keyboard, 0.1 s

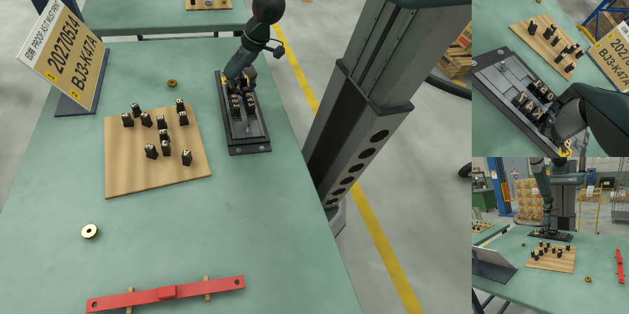R 48 506 622, 31 94 11, -93 33 -17, 8, tips 15 30 124, 16 61 125, 6 45 62. Base. Camera 555, 3 80 60, 100 -4 0

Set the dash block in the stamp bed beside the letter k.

> d2 f1 s1 x8
